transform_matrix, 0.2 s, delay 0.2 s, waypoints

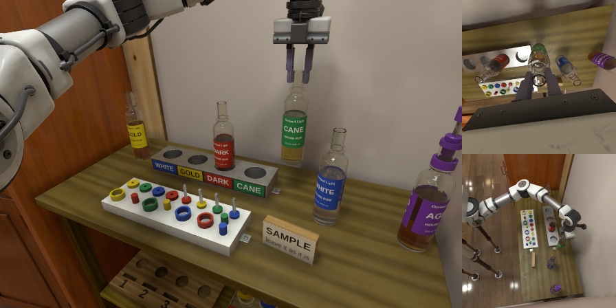R 796 -180 312, 1 0 -100, 9 -100 0, 25. Base. Camera 176 -319 457, 78 40 -48, 44 -90 -4
matrix: 0.996 0.087 0.009 0.796 0.087 -0.996 -0.003 -0.180 0.009 0.004 -1.000 0.312; gripper: 0.025
base: 0.000 0.000 0.000

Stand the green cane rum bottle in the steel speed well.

matrix: 0.995 -0.099 0.007 0.771 -0.099 -0.995 0.000 -0.101 0.007 -0.001 -1.000 0.308; gripper: 0.000
